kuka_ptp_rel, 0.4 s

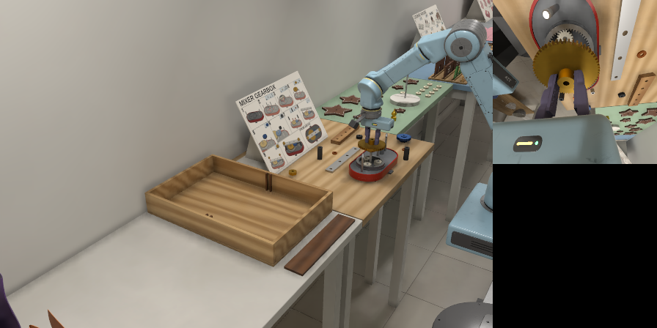R joints -26 26 -24 108 -2 58 71, 522 70 974, 0 0 -100, 100 1 0, 23. Torso joints 488. Base. Camera -121 1568 1702, 56 -70 -46, -79 -61 -4

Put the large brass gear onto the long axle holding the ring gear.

PTP_REL {A1 0.36, A2 1.20, A3 0.42, A4 1.09, A5 1.59, A6 -2.61, A7 0.09}
GRIP(11.5)
